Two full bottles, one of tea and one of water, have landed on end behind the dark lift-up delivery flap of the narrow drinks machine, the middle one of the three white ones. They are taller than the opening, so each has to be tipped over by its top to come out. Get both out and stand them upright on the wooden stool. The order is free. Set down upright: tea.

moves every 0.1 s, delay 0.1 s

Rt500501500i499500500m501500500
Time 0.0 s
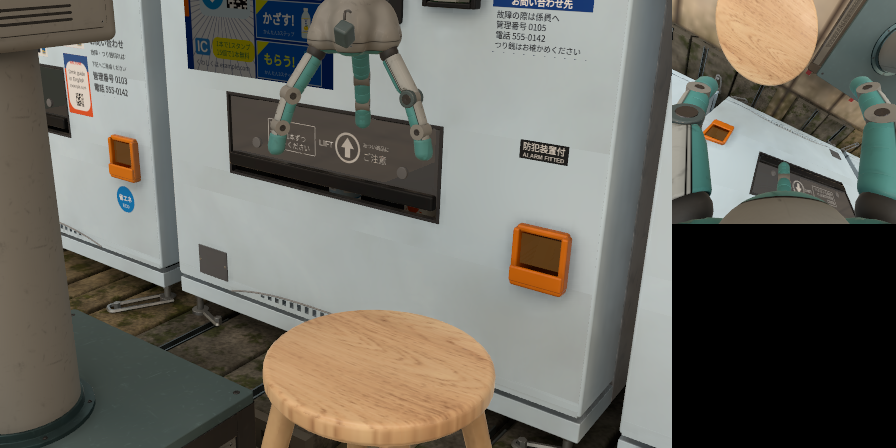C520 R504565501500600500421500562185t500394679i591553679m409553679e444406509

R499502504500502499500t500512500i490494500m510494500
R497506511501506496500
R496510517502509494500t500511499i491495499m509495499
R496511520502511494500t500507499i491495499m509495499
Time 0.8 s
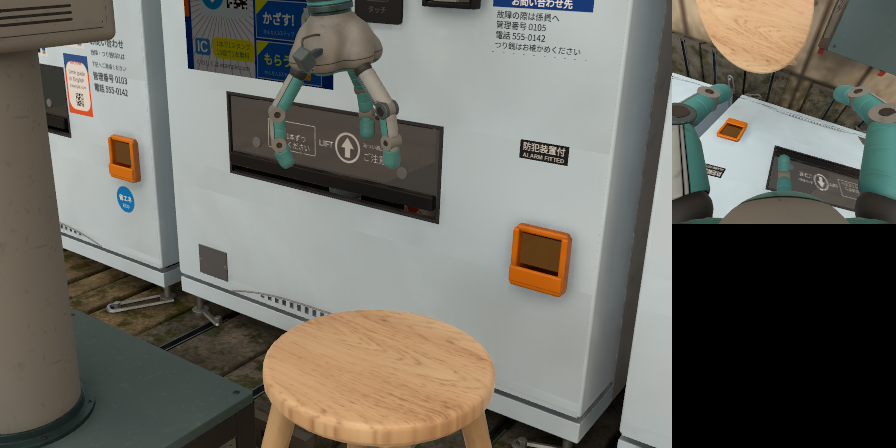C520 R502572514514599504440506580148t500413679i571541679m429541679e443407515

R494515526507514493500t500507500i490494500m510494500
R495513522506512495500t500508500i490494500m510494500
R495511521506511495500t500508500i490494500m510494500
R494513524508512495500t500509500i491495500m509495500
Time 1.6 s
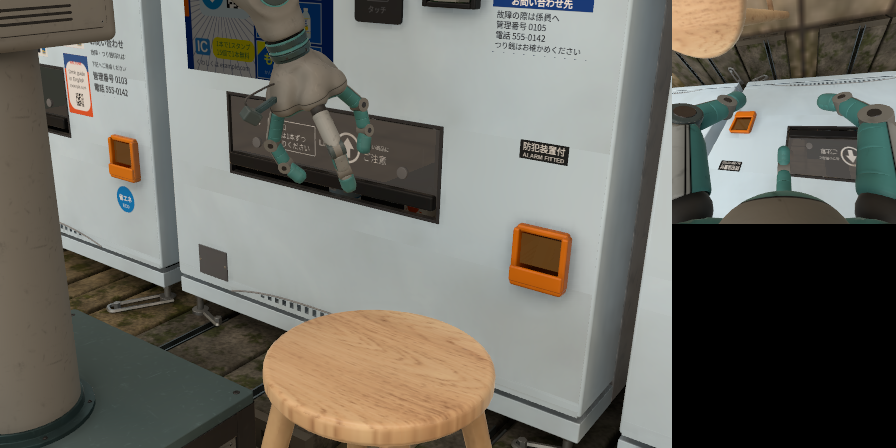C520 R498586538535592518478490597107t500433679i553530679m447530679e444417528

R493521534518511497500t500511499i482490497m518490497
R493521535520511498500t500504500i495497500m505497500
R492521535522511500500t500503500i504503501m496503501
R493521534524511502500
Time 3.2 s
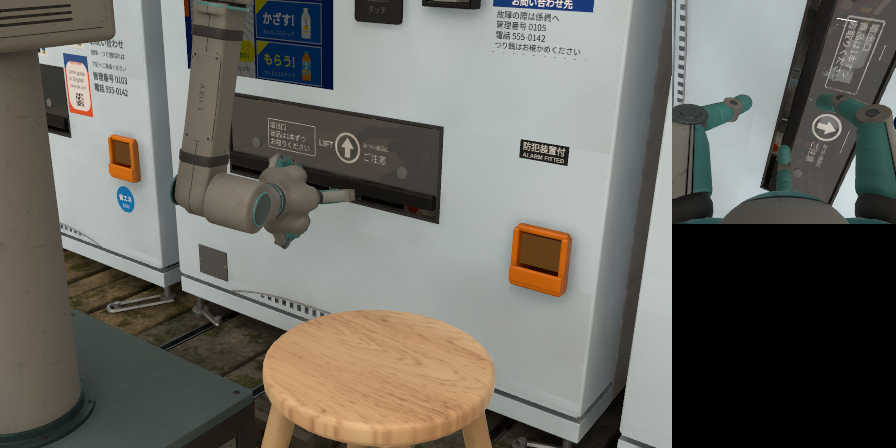C520 R488617594535523591542409506100t500440679i552530679m448530679e454491541

R496511516519495505500e479551485
R497509513515495503500e480546486
R499505508509496501500
hold
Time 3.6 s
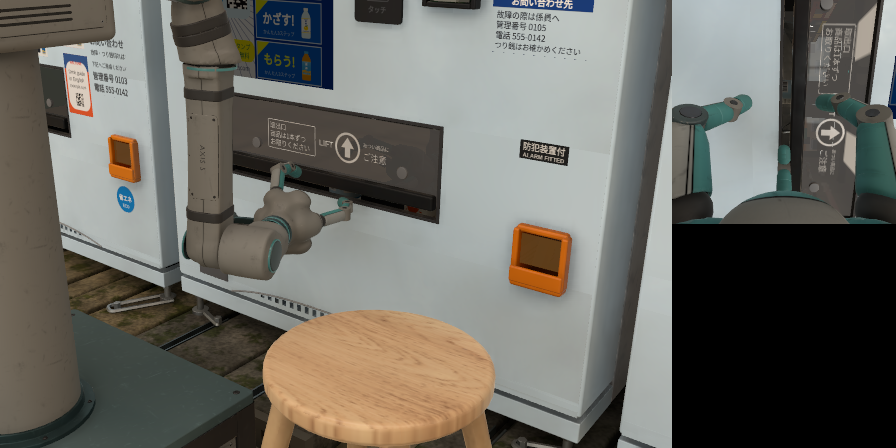C520 R486621600528501596548413486100t500440679i552530679m448530679e445513535

R500500500500500500500
hold
hold
R504497505
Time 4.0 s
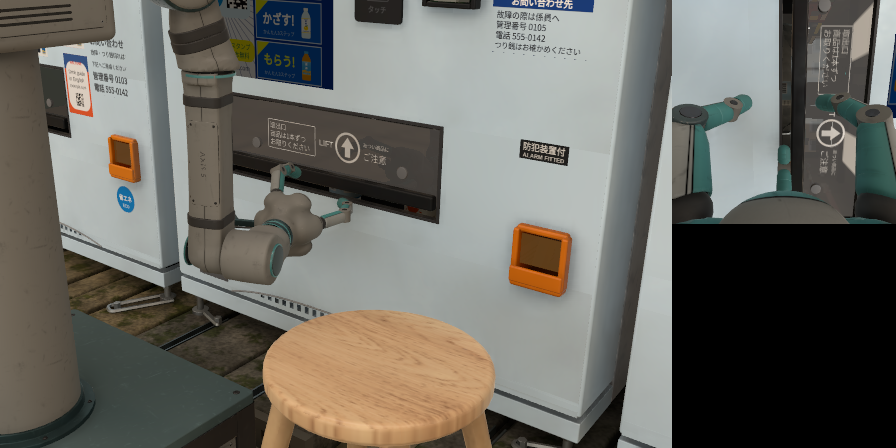C520 R486621601528500596548413486100t500440679i552530679m448530679e444516534

R509496510
R512496513
R510499513
R510499513
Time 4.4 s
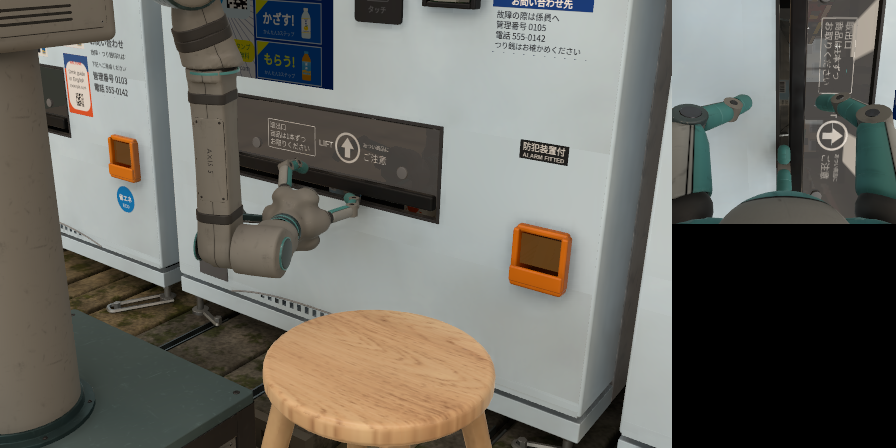C520 R490620605528500596548413486100t500440679i552530679m448530679e445515536

R510497512
R507489509501500500500
R504479506503500499500
R503473504503499498500m501505500
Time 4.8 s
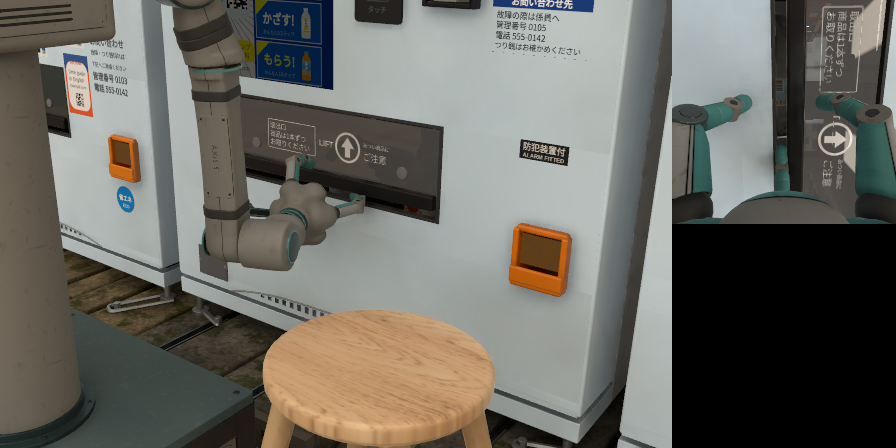C520 R492618608529499596549414485100t500440679i552530679m445523678e444515538

R503471503503499496500m503508501
R501476499m509515501
R496484493m514523503
R494493490m518528503
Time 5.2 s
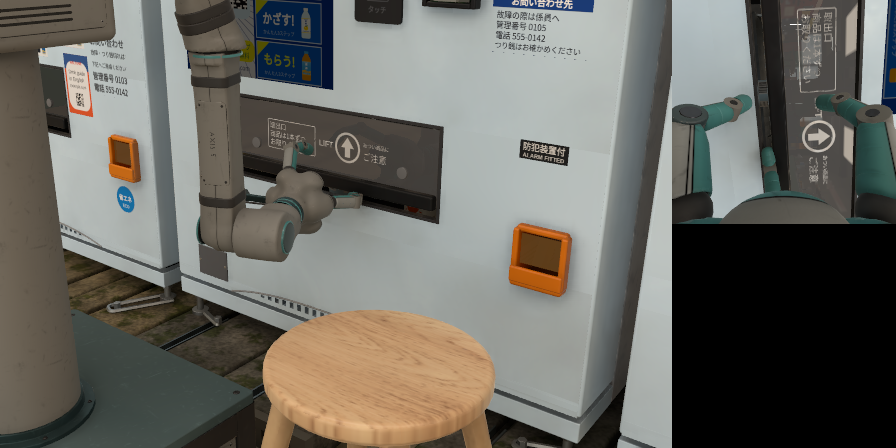C520 R491612607529496596552416481106t500440679i552530679m432507676e445510539

R491501485498499492500m521530502
R491509487496500488500m521531501
R491514487494501483500m519529500
R488510484492502479500m515526500
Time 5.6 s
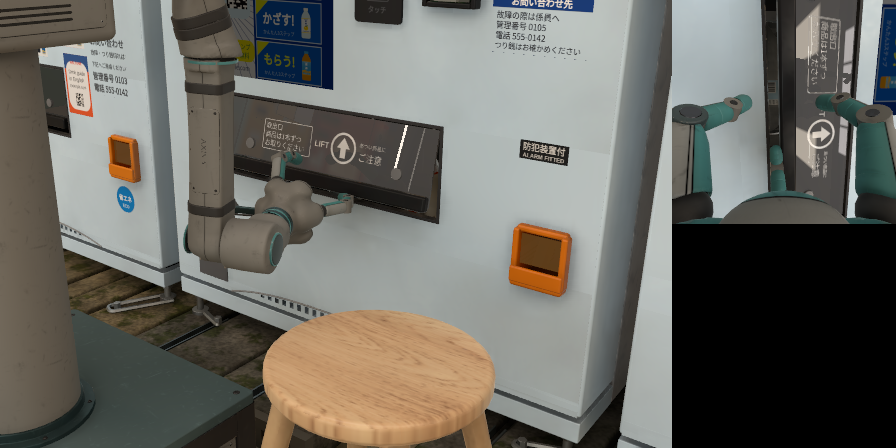C520 R486616600529497596546412484100t500440679i552530679m444520678e446511536

R485503479491501476500m512523499
R485495478491501475500m512524499
R487490479491500475500
R489485484493501477500m508521499
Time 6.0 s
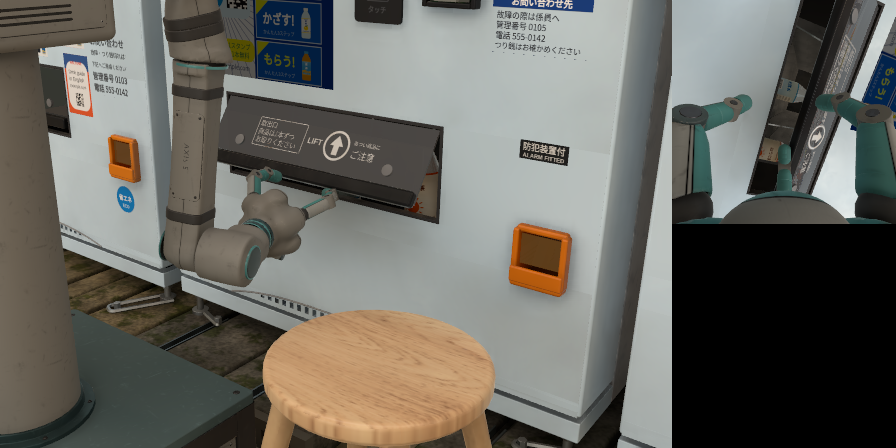C520 R480618590532500595517402494097t500440679i552530679m453530678e445511532

R491481489495503480500m504520500
R493477494499506485500m499517501
R495473499503508489500m494514502
R498472505505511492500m489513502
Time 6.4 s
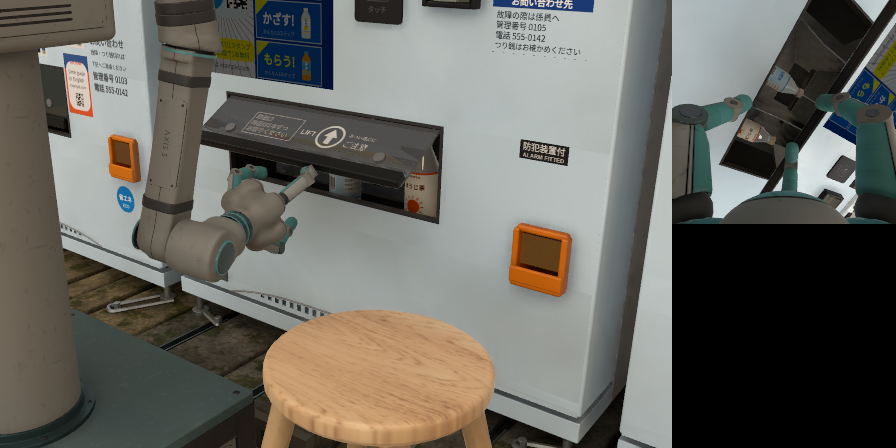C520 R476610584541495591493400498095t500440679i552530679m463538676e444506532

R501471510506512494500m486511503
R505469516507510496500m483510504
R510470522507508498500m480508505
R520479534505505501500m478504506
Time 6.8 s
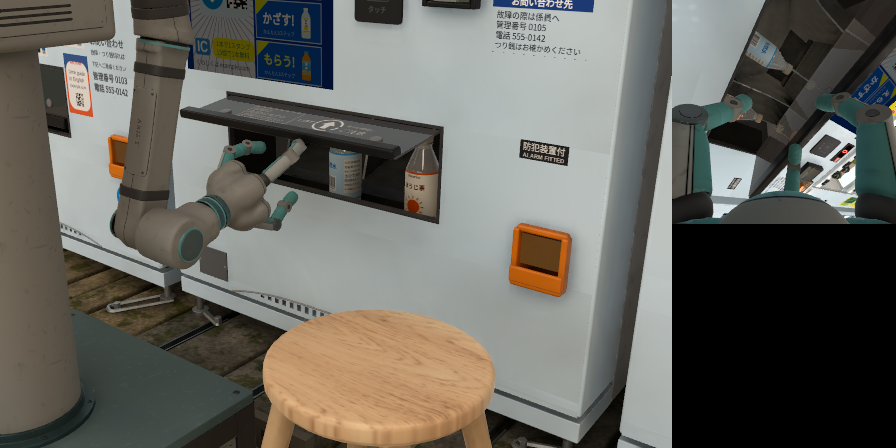C520 R476598584556482581485402489099t500440679i552530679m464546674e433506545

R528490543502503503500m479496506
R525499535500502504500m493495501
R524501534m498494500
R524500533498500503500m502497499
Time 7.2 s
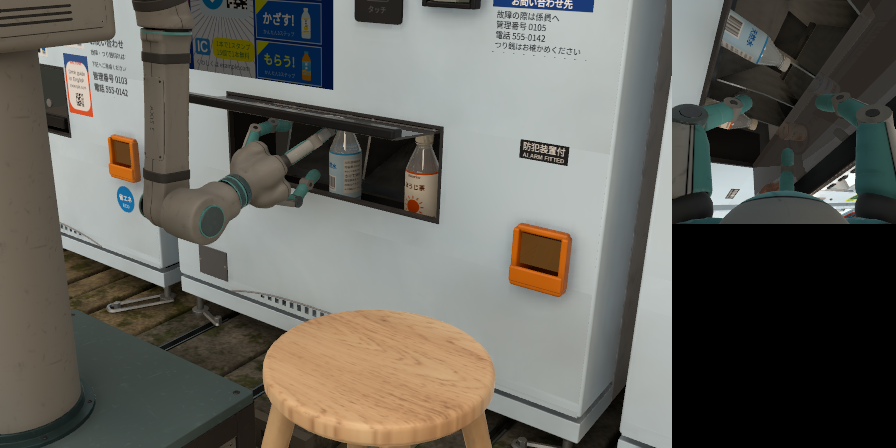C520 R487594600560479577487402484106t500440679i552530679m442539681e429503554

R520502528495500504500m502497499
R514505521490500507500m503497499
R509508513487499509500m503498499
R504506506490499507500m504498499
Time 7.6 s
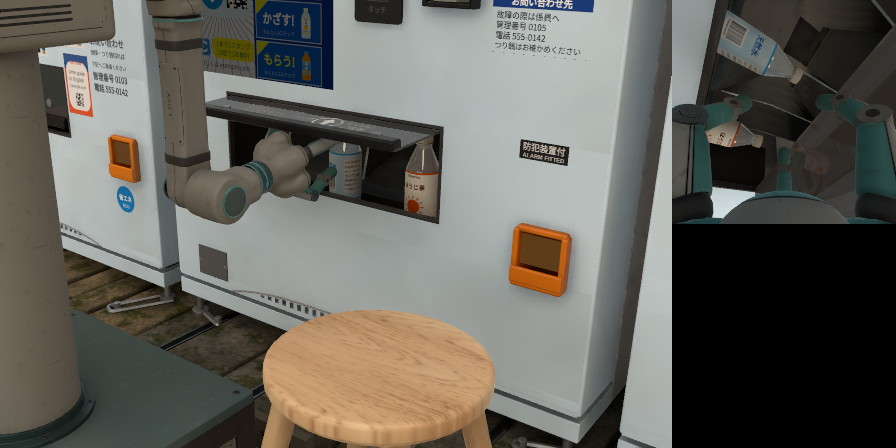C520 R494596611562490578495400492103t500440679i552529679m445533680e430499557

R501503501495500503500
Rm502498500
R500500500
Rt500513500i502502500m498500500
Rt500508505m498501500
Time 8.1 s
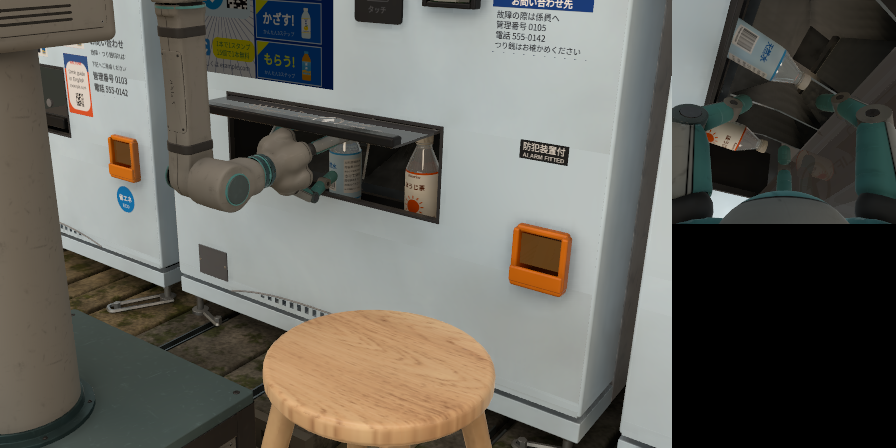C520 R495598612562497579498400498100t500440679i552529679m448530679e431495558

Rt500512503
Rt500522496
Rt500531489i501500500
Rt500530487
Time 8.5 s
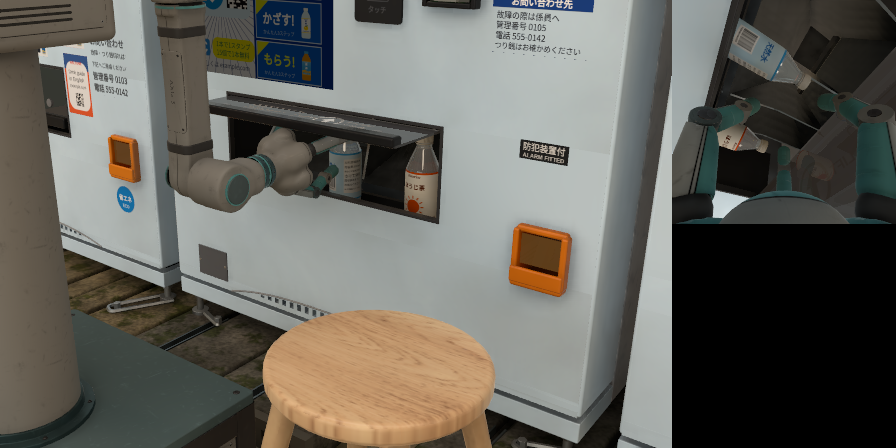C520 R495598612562497579498400498093t500456681i553531679m446531679e431495558

Rt500525488
Rt500520489
Rt500518490
Rt500517490
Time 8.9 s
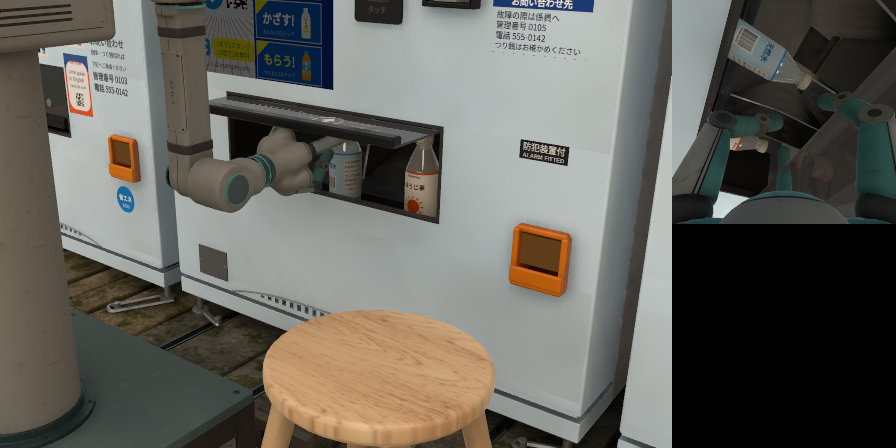C520 R495598612562497579498400498069t500491666i554531679m446531679e431495558

Rt500515490
Rt500515490
Rt500515484
R498500503t500516482
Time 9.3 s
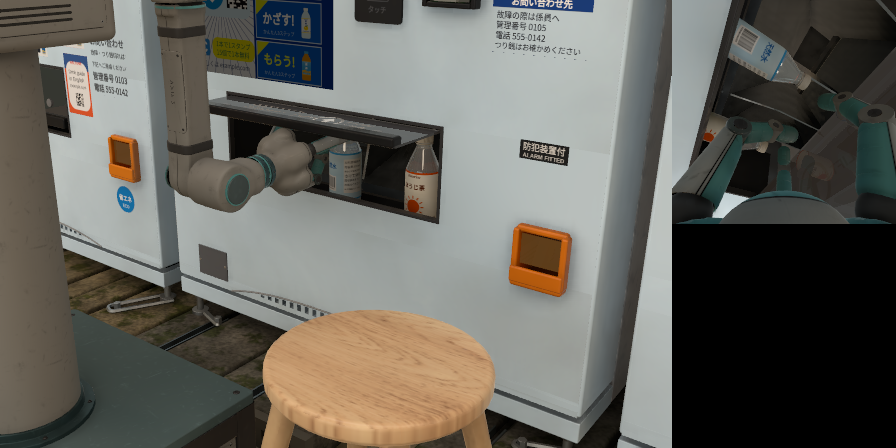C520 R495598612562497579498400498071t500512654i554531679m446531679e431495558

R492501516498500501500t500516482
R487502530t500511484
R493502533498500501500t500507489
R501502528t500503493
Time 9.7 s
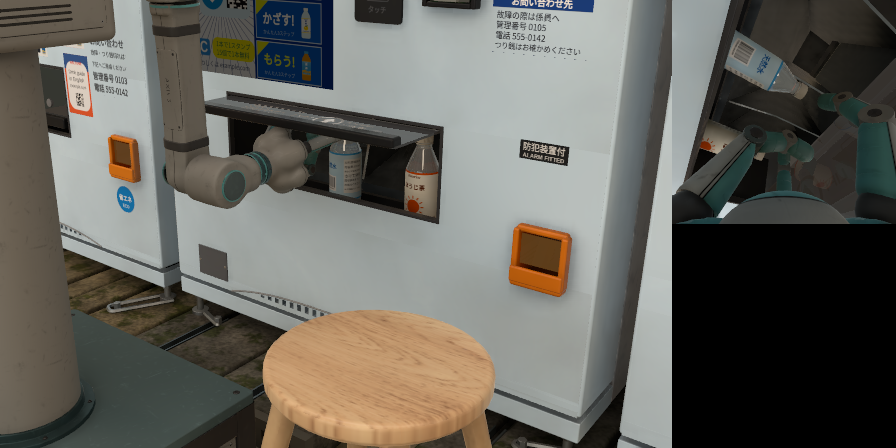C520 R492598619561498579499400499084t500530632i554531679m446531679e427495562

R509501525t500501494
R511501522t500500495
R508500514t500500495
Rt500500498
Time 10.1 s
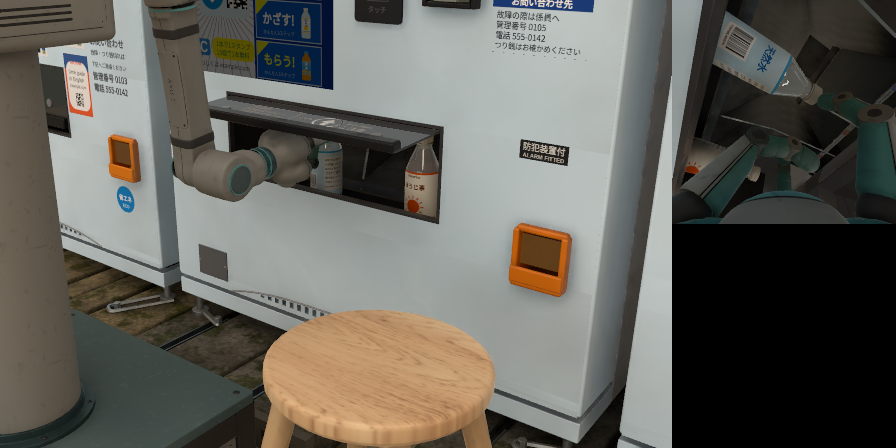C520 R494599630561498579499400499086t500533623i554531679m446531679e425497564

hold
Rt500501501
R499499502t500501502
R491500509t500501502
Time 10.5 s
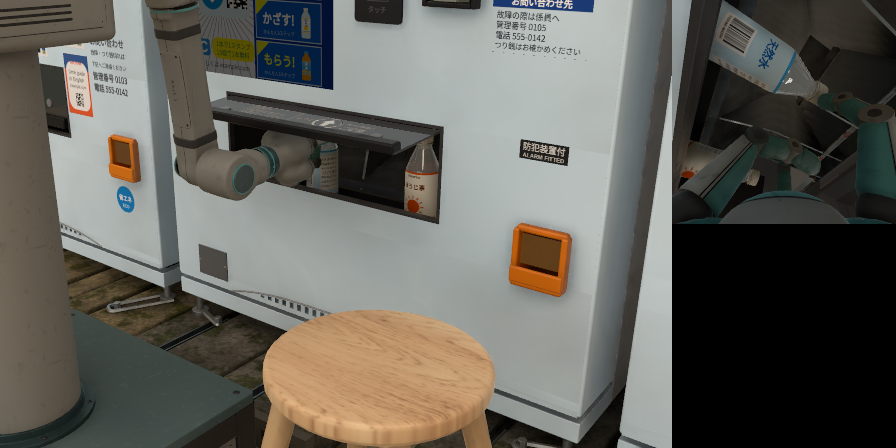C520 R495599631561498579499400499086t500534621i554531679m446531679e425498564

R483500516
R482500516
R487500514
R494500515
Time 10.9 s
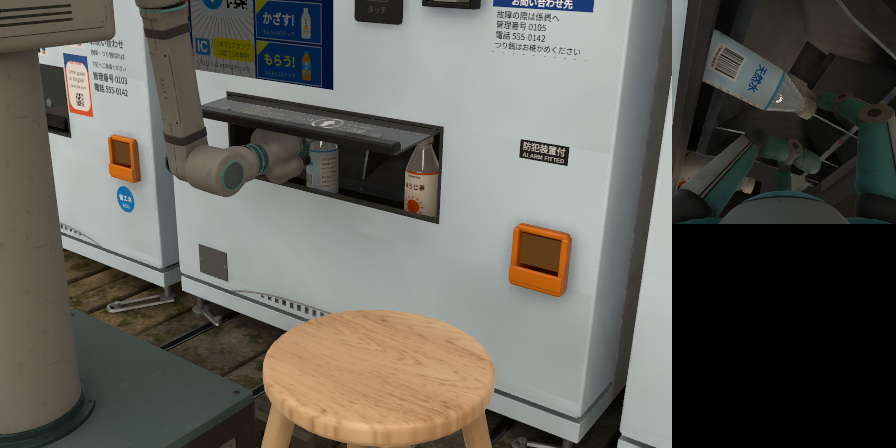C520 R489600637561498579499400499087t500535623i554531679m446531679e421498567

R500500517499501501500
R507499521
R511500521
R509498514
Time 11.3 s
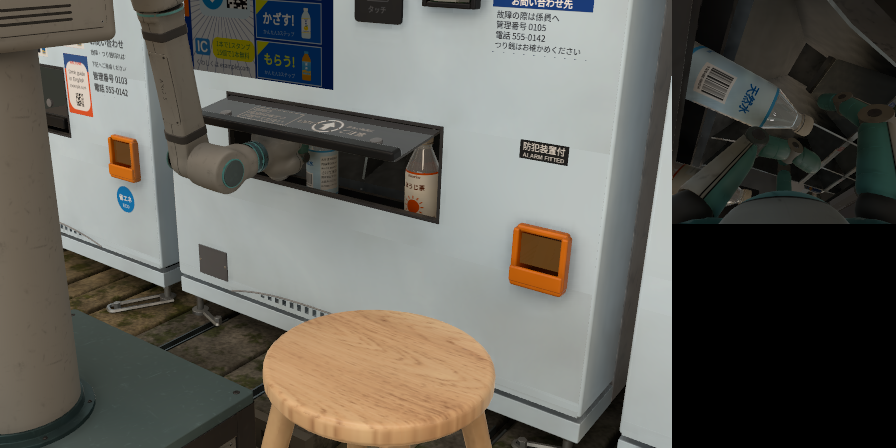C520 R490600644561498579499400498087t500535623i554531679m446531679e419500568

hold
hold
hold
Ri488493500m512493500
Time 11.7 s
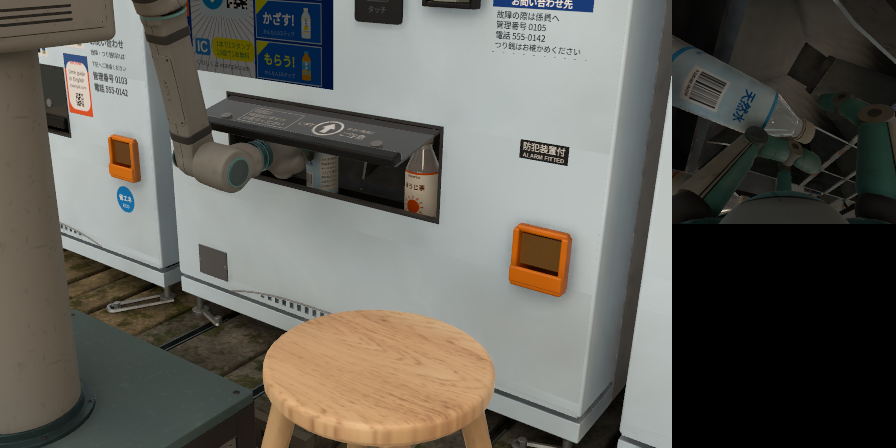C520 R491600646562497579498400497087t500535623i554531679m446531679e419502568

R501499501i493496503m507496503
Ri490494501m510494501
Ri487492498m513492498
Ri484491497m515491497
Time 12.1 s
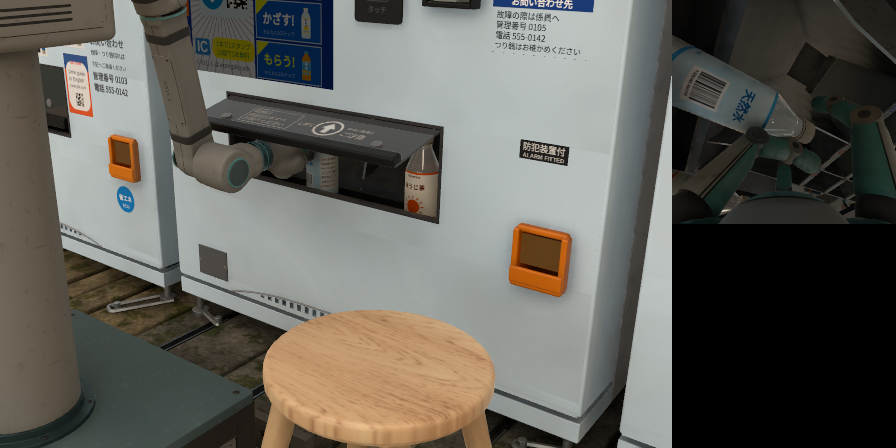C520 R491600646562497579498400497073t500535623i545526681m455526681e419502568

Ri486492497m514492497
Ri488493498m512493498
Ri488493497m512493497
Ri488493497m512493497
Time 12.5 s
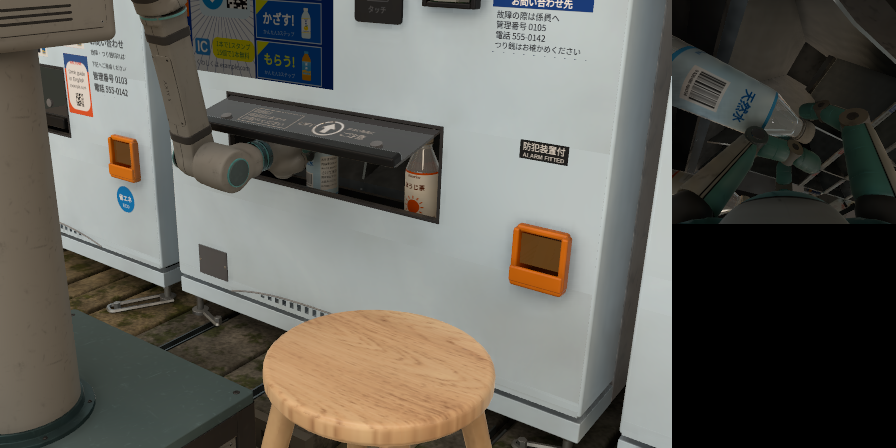C520 R491600646562497579498400497047t500535623i528516677m472516677e419502568

Ri488493496m512493496
Ri487493495m512494496
Ri486494494m512494495
hold
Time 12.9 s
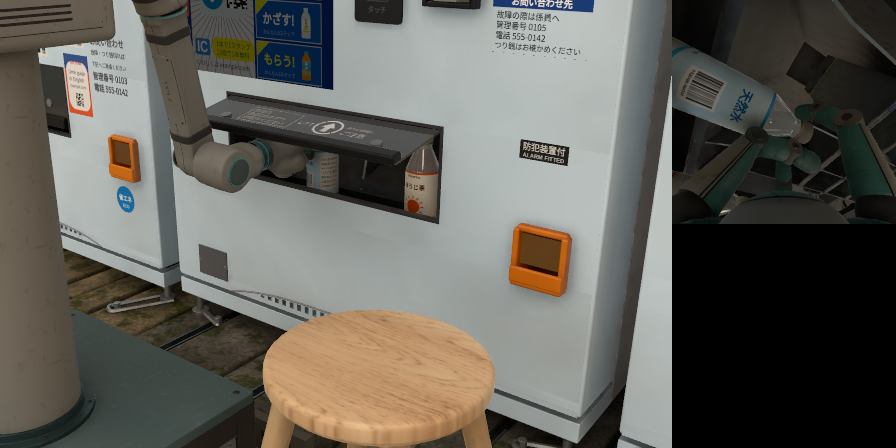C520 R491599647561496579498400497040t500535623i525513677m477512676e419502568

R500501499m512496495
R496500494
R491499488
R488500484
R487501482
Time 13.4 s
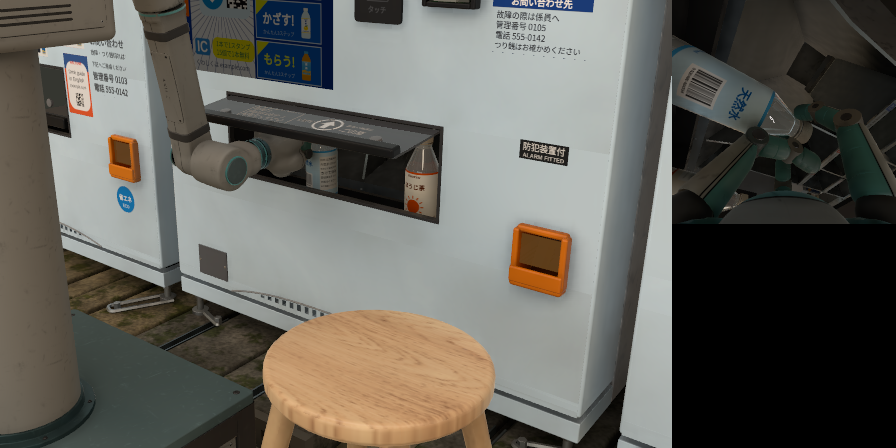C520 R490599645561497579498400498039t500534623i525512677m477511677e419500569

R486501482
R486502481
R487503482
R487504483
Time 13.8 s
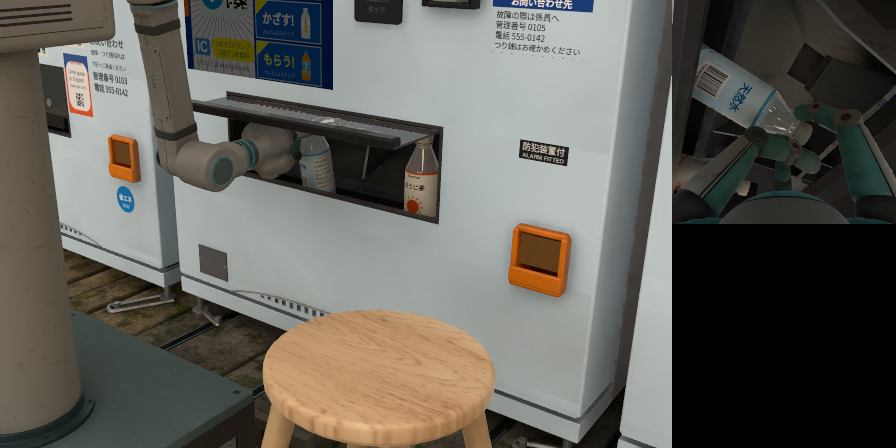C520 R484598638562498579499400499039t500535623i525512677m477511677e417496569

R487505484
R488506483
R488507484
R489508486
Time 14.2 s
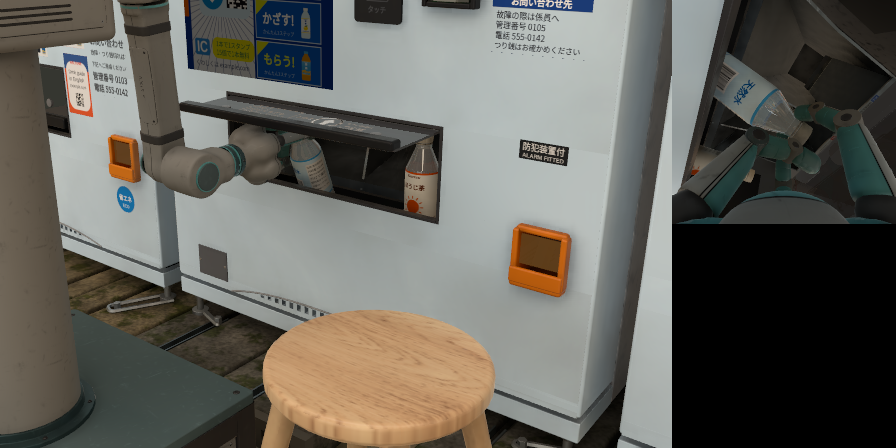C520 R479600631562499579499400499040t500535623i525513677m477512677e415496569

R491513488
R493517491
R497518495
R500516500
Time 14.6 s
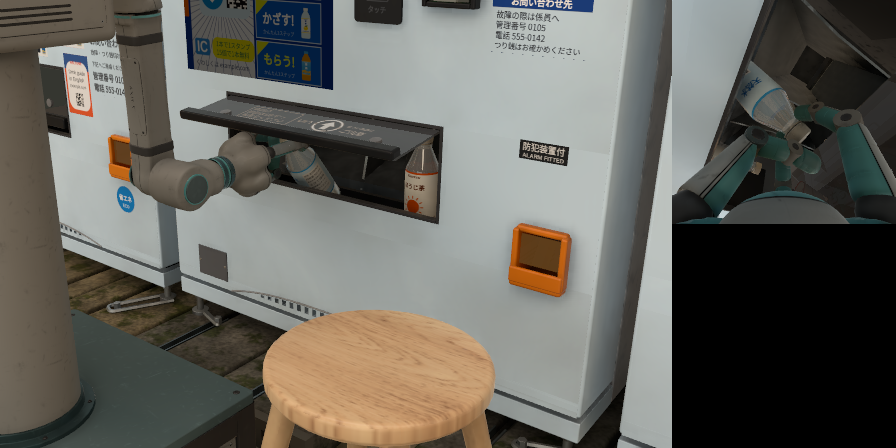C520 R475605626562499579500400499039t500535623i524512677m477511677e413500567

R500510501
R500504500
hold
hold
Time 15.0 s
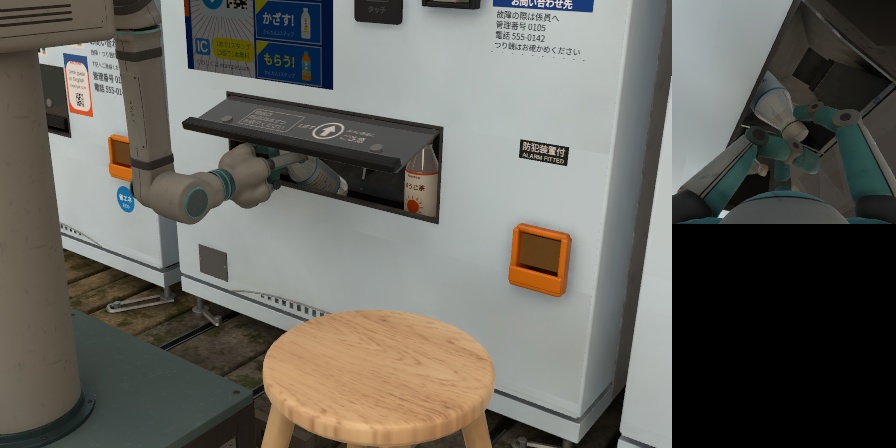C520 R476609627562499579499400499038t500535623i524512677m477510677e413505566

Ri508505499m492504499
Ri507504499m493504499
Rt500500499i507504498m493504498
Ri509505499m492506499
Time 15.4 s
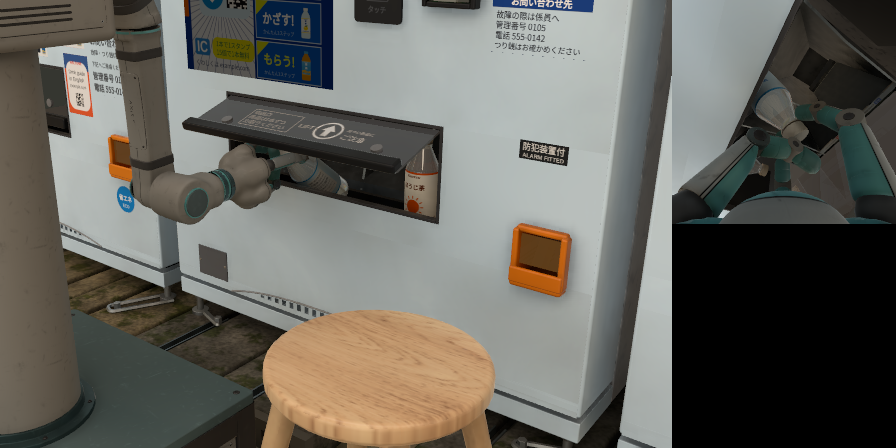C520 R475610626562499579500400499044t500535623i528514676m474512676e413505566

Rt500499500i512508502m489508502
Rt500500501i514510503m487510503
R500499500t500500501i511508503m487510503
Rm492507502
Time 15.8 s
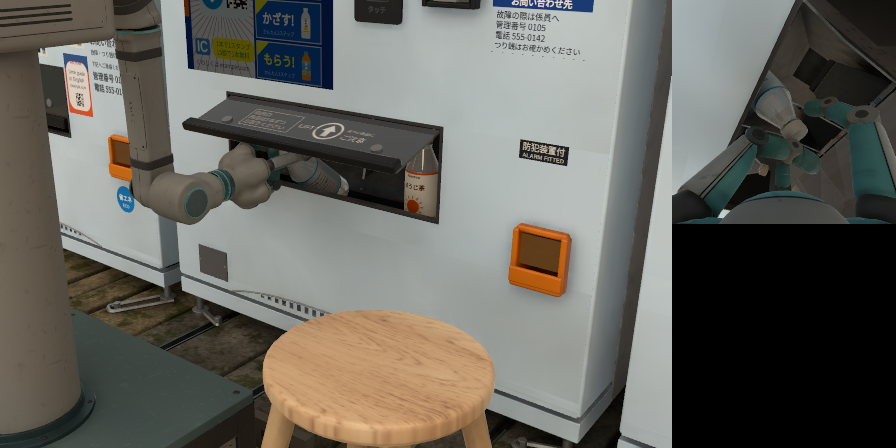C520 R475610626562499579500400499062t500534623i540522677m462520677e413505566

hold
Ri501501501
hold
hold
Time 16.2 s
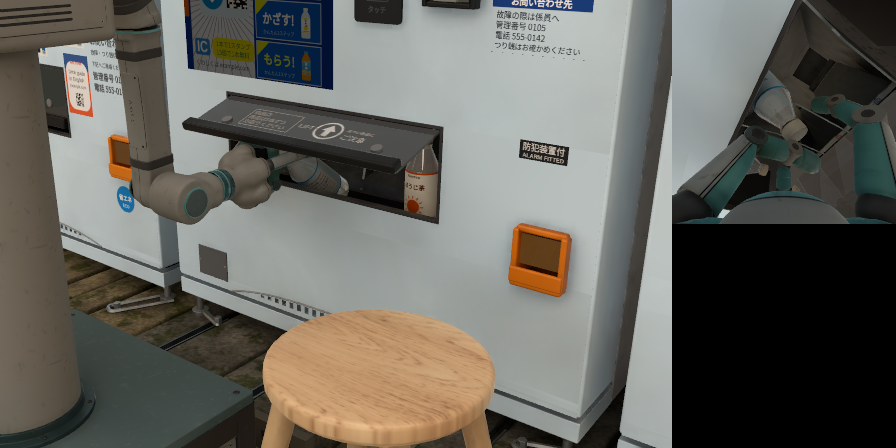C520 R475609626562499579499400499074t500535623i546526678m455526679e413505566

R493497491492500494500
R486495482485500488500
R485495482482499484500
R489495486480499480500m499500501
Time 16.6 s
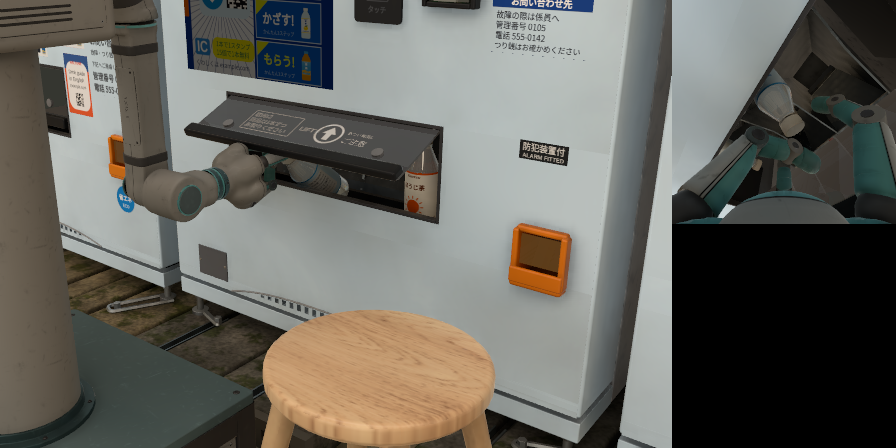C520 R472609622562502579491401510074t500535623i546527679m455526679e412502567

R491495489477499476500m499501501
R492495491474498472500m498502501
R495495494471497468500m498503500
R497496496471496468500m499504500
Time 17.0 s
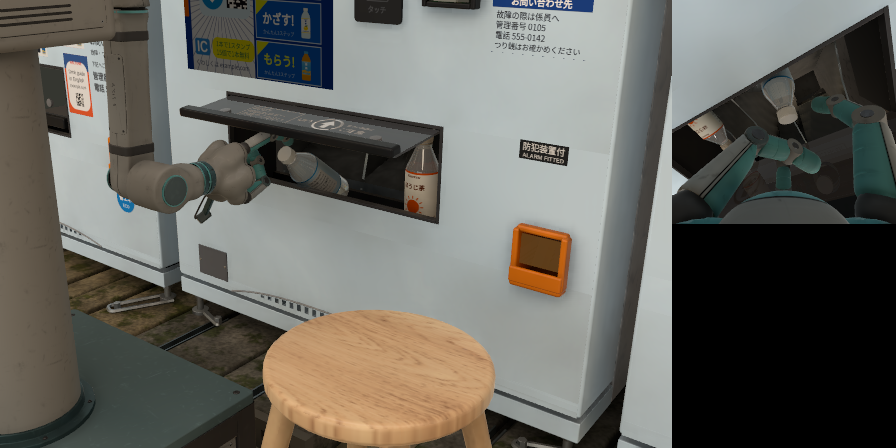C520 R468607617561508579457419541074t500534623i546527679m454525679e410496569

R498497498481497479500m499505499
Rm500504498
Rm500502498
Rm499499498
